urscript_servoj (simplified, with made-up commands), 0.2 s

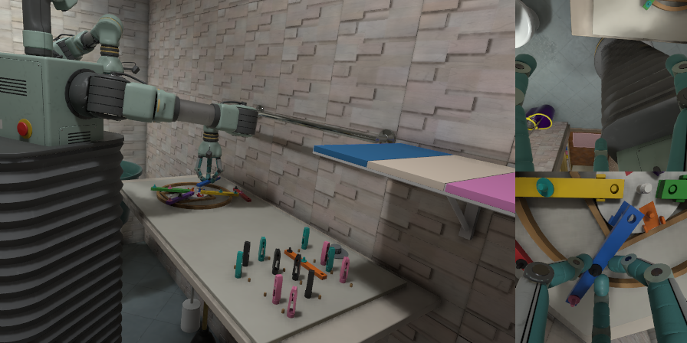R joints 81 45 -89 97 -129 102 114, 515 -252 899, 0 0 -100, 6 100 0, 18, tips 0 -20 147, 14 9 146, -13 8 146. L joints 107 20 -68 121 -110 132 -31, 326 54 1166, 0 0 -100, 0 -100 0, 142, tips 0 82 147, 71 -41 147, -71 -41 147. Torso joints 383. Base. Camera -641 -867 1279, 91 33 -25, 36 -93 10
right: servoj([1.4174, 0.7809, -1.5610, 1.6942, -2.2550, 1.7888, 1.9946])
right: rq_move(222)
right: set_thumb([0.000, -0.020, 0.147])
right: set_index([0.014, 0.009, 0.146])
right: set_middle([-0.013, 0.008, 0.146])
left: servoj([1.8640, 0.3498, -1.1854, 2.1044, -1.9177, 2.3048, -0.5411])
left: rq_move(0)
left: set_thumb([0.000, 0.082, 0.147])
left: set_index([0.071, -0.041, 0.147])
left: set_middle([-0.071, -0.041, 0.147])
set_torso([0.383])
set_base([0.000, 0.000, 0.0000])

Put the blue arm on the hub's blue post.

right: servoj([1.4322, 0.7544, -1.5907, 1.6769, -2.2687, 1.8172, 1.9806])
right: rq_move(249)
right: set_thumb([0.000, -0.015, 0.145])
right: set_index([0.013, 0.006, 0.145])
right: set_middle([-0.011, 0.004, 0.145])
